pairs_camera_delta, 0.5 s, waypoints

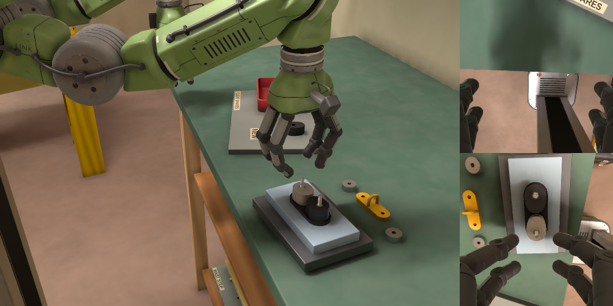R 106 9 746, 4 86 50, -92 23 -31, 38, tips 18 -27 147, 18 27 147, -18 27 147, -18 -27 147. L -128 -199 1143, 3 87 50, 30 47 -83, 126, tips 18 74 147, 18 -74 147, -18 -74 147, -18 74 147. Base. Camera 491, -3 -87 -50

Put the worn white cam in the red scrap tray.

R: position x=+2 y=+35 z=+19 rotation rx=-0.1 ry=-0.2 rz=+0.3 grip=+1 thumb thumb_x=+0 thumb_y=+0 thumb_z=+0 index index_x=+0 index_y=-1 index_z=+0 middle middle_x=+0 middle_y=+0 middle_z=+0 ring ring_x=+0 ring_y=+0 ring_z=+0 | L: position x=+0 y=+0 z=+0 | base forward=+0 left=+0 turn_left=+0.0
